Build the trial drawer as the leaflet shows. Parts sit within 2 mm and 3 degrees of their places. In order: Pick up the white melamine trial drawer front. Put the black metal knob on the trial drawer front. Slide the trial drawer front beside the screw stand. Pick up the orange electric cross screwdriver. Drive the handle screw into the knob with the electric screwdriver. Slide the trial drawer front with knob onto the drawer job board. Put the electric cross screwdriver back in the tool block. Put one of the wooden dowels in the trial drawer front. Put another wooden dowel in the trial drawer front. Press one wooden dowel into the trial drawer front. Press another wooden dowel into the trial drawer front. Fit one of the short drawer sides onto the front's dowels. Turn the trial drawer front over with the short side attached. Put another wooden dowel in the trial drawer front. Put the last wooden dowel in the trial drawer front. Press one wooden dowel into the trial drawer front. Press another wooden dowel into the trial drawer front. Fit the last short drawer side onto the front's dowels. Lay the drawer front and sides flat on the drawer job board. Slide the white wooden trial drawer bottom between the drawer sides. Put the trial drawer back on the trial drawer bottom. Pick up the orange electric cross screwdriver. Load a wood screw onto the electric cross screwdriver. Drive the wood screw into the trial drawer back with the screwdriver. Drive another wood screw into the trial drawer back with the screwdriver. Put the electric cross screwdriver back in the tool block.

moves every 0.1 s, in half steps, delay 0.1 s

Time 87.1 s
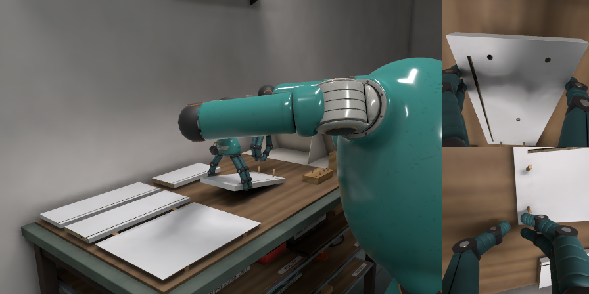C514 R534602614488598486436482426014t500484645i512515646m488515646e615541614 L503606559501600500424501565126t500578644i512423645m488424646e484546487

Rt500502500i500499501m500500501
Rt500512501i500498503m500498503
Rt500532498i500496507m500497507
Rt500549487i500497508m500497508
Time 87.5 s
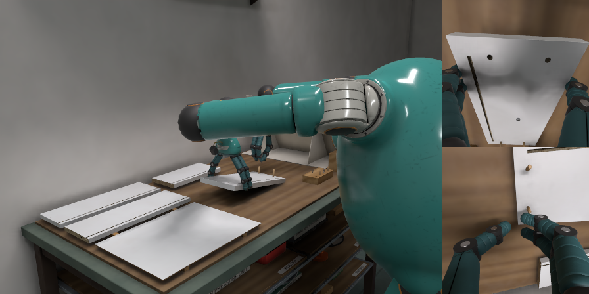C514 R534602614488598486436482426011t500487646i512515648m488515647e615541614 L503606559501600500424501565126t500578644i512423645m488424646e484546487

Rt500545484i500499506m500500507
Rt500530485i500494502m500494502
Ri500490499m500490499
Rt500518488i500488499m500488498 Lm500510503
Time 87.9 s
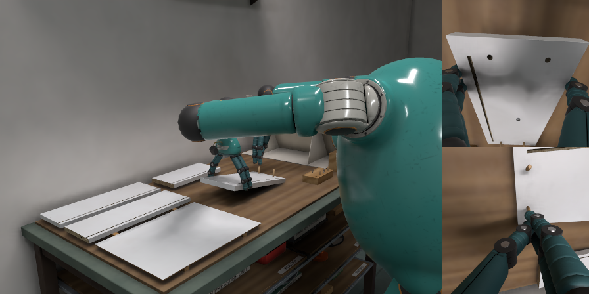C514 R534602614488598486436482426000t500520644i512522657m488523657e615541614 L503606559500600500424501565126t500578644i512423645m488424646e484546487

Rt500515489i500489499m500489499
R500502500
R498508499t500516487i500490499m500489499
R498514499t500516487i500491499m500488499
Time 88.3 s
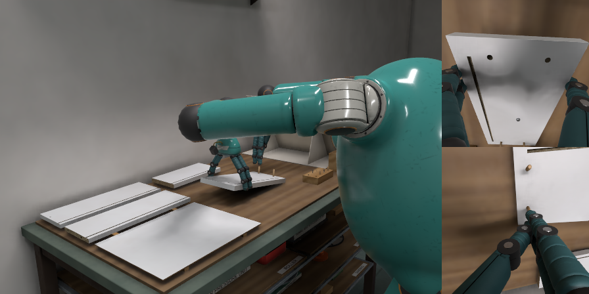C514 R534602614488598486436482426000t500520644i512523658m488523658e615541614 L503606559500600500424501565126t500578644i512423645m488424645e484546487

R498514499t500517486i500492499m500490499
R498510499t500518485i500494499m500489499
R498512499m500489499
R500514500t500519484i500492499
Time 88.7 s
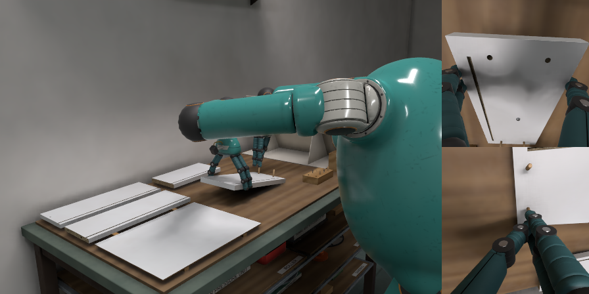C514 R534604614488598486436482426000t500519644i512522658m488522658e615542613 L503606559500600500424501564126t500578644i512423645m488424645e484545487

R500516500t500518484i500489499
R500518497t500518483i500486498
R500520497i500487498m500490499
R500522497t500520481
